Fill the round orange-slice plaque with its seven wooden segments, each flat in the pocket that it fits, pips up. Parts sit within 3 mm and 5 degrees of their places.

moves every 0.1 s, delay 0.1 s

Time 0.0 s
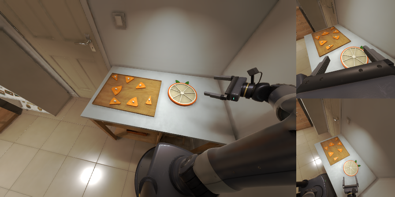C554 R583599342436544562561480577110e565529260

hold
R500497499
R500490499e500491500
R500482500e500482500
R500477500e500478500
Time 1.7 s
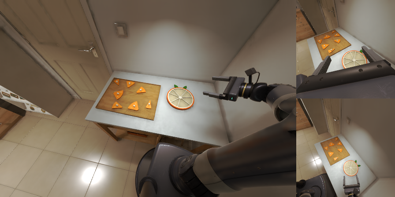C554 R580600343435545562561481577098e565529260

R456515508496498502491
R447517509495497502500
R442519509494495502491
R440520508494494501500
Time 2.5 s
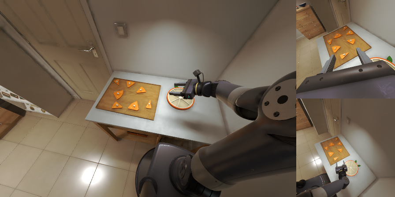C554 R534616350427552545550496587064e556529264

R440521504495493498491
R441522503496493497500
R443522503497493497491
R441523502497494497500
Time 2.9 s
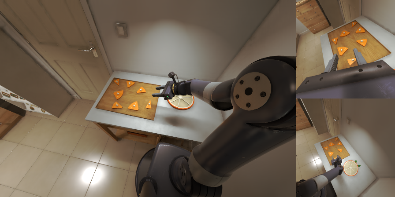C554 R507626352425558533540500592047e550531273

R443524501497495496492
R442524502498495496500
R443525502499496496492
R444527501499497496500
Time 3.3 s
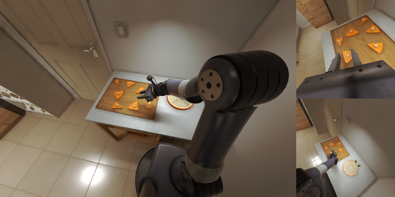C554 R482637353426563525533502594030e540535283

R444528501499498496500
R445530501500499496500
R448531501501500496500
R454534500500500496500
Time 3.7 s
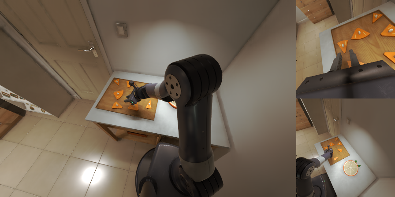C554 R460648353430568522530501595027e526543292

R461534500500500497500
R475529500500500498500
R487521500499501498500
R496511501
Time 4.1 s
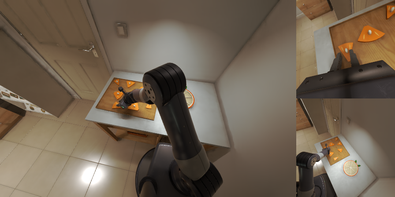C554 R443664353434572521530500595027e512553298

hold
hold
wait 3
R501498499
hold
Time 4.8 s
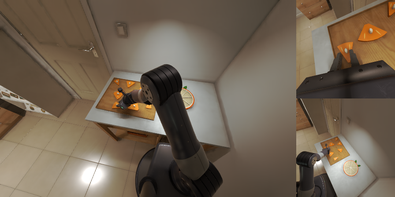C554 R442666353434572522531500595027e510555299

R501499499
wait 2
R496504501
R491510503500499500500
R488513504
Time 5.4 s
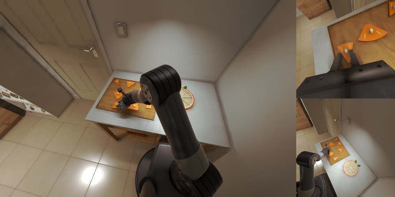C554 R442666353434572522531500595027e510556300

R489511504
R492508502
R495505501
R498502501
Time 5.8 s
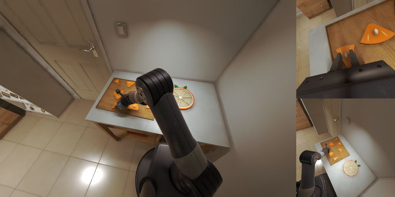C554 R437672355434572521530500595027e506561302

R500500500
hold
R500500499500500500474
hold
hold
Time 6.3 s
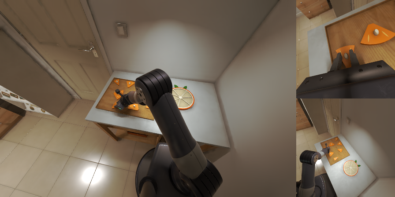C554 R436672355434572521530500595022e506561303

hold
hold
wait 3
R501492500
R505482500501502500500
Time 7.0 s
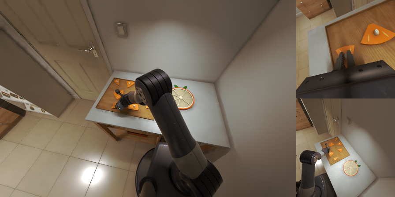C554 R436672355434572521530500595011e505561303

R518474504501508500500
R534472508500515500500
R549476511499521499500
R557482513498525498500
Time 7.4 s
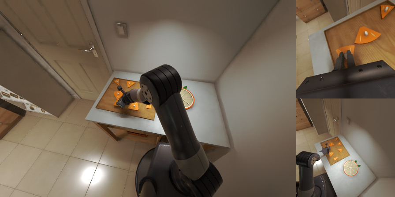C554 R444662357437572529542500591011e511553298

R562486514498528498500
R563490513498528498500
R565492513498528498500
R566494513498529498500
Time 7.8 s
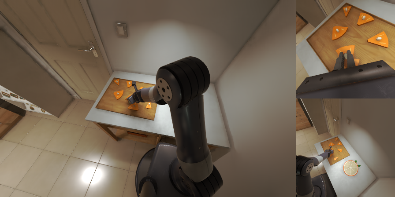C554 R470656363454574548573501568011e522544292

R567495513499530498500
R567496513500530498500
R567497512501530498500
R567497512502530499500
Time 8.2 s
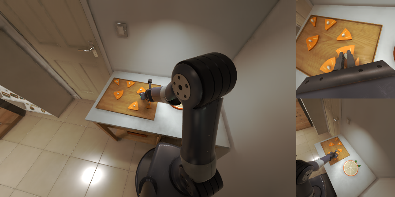C554 R498654369480576561595501531011e530540289

R568498512502530499500
R568499511502530499500
R567500510502531498500
R566501510502531498500
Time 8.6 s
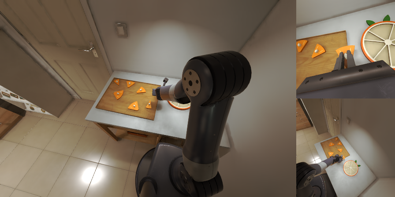C554 R527653375509575566599500487011e535539290

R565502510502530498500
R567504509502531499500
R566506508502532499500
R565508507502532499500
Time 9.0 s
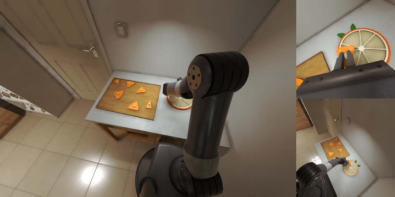C554 R555654379539573556583499444011e540543297

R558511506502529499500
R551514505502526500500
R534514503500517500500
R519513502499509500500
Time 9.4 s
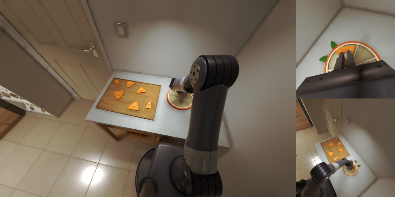C554 R580659382559572536551501414011e547551307

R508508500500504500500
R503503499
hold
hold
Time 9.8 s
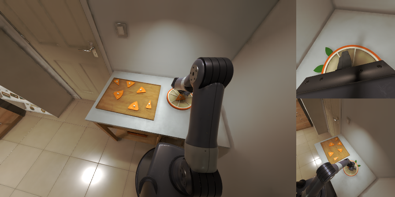C554 R585663382562572530544500410000e549555311

R500499499500500500526
hold
hold
hold
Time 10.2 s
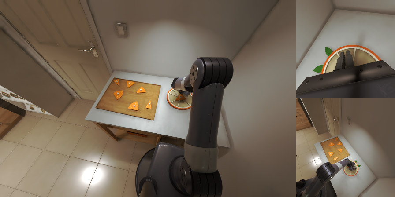C554 R585663382562572530544500410011e549555311

hold
hold
hold
R497496497
R492491494501499500500
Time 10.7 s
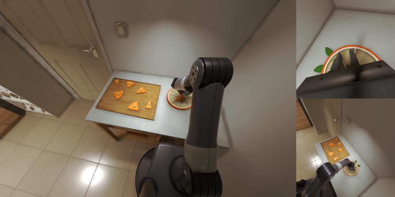C554 R585663382562572530544500410026e549555311

R481489487502497501500
R470491480501496502500
R464496477499495501500
R463501477499495501500
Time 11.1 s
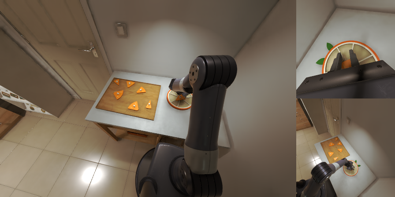C554 R577659377560572534547502412026e545550306

R471505481498496501500
R482507488498497501500
R493506494
R498503497
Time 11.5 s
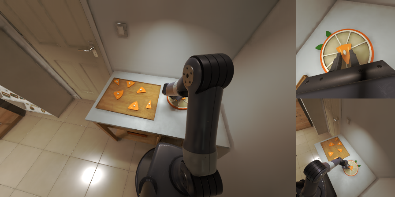C554 R565661370557574536553501415026e539547302

hold
hold
R505505505500499500500
R509510511499498500500
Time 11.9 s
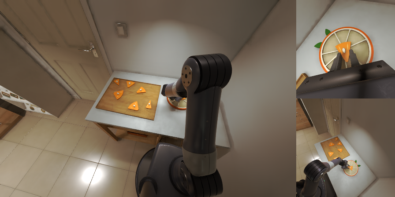C554 R564662369557574536553500415026e539548303

R510512511
R510511508
R508509505
R506506503
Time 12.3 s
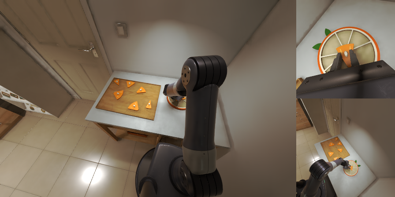C554 R568667374556574536554499416026e541552308

hold
R501501499
hold
R500501499500500500474
hold
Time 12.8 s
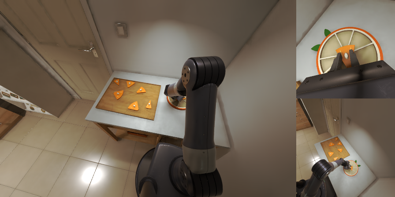C554 R569669375556574536554500416026e541553309

hold
hold
R501501499
hold
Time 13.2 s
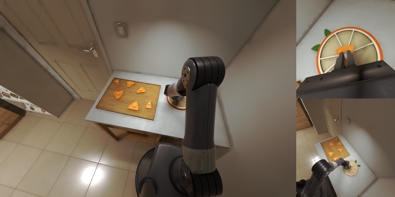C554 R569669375556574536554500416012e541553309

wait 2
R501494499
R503487500501501500500
R513481505501503500500
R524479510501506500500
R531483513501508500500
